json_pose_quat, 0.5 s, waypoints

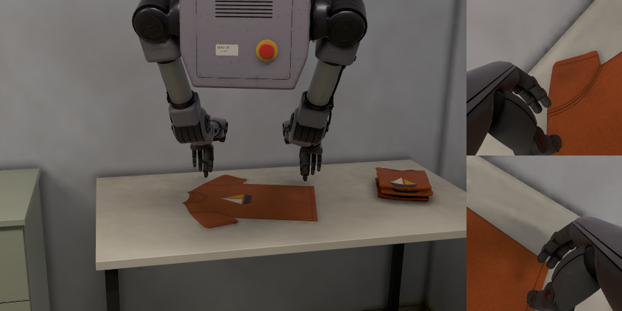R 613 -156 72, 0 0 -100, 100 2 0, 40, tips 15 20 125, 23 74 125, 5 75 125, -13 75 122, -34 75 109. L 605 190 72, 0 0 -100, -100 -2 0, 40, tips 15 -20 125, 23 -74 125, 5 -75 125, -13 -75 122, -34 -75 109. Base. Camera -1413 -126 730, 95 11 -28, 11 -99 1
{"right": {"position": [0.613, -0.156, 0.072], "rotation": [0.000, -0.700, -0.714, 0.001], "gripper": 0.040, "thumb": [0.015, 0.020, 0.125], "index": [0.023, 0.074, 0.125], "middle": [0.005, 0.075, 0.125], "ring": [-0.013, 0.075, 0.122], "little": [-0.034, 0.075, 0.109]}, "left": {"position": [0.605, 0.190, 0.072], "rotation": [0.001, -0.716, 0.698, 0.000], "gripper": 0.040, "thumb": [0.015, -0.020, 0.125], "index": [0.023, -0.074, 0.125], "middle": [0.005, -0.075, 0.125], "ring": [-0.013, -0.075, 0.122], "little": [-0.034, -0.075, 0.109]}, "base": [0.000, 0.000, 0.000]}

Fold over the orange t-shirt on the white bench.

{"right": {"position": [0.613, -0.156, 0.017], "rotation": [0.000, -0.697, -0.717, 0.001], "thumb": [0.015, 0.020, 0.124]}, "left": {"position": [0.603, 0.194, 0.016], "rotation": [0.001, -0.716, 0.698, -0.001], "thumb": [0.015, -0.020, 0.124], "middle": [0.005, -0.074, 0.125], "ring": [-0.014, -0.075, 0.122], "little": [-0.034, -0.075, 0.110]}}
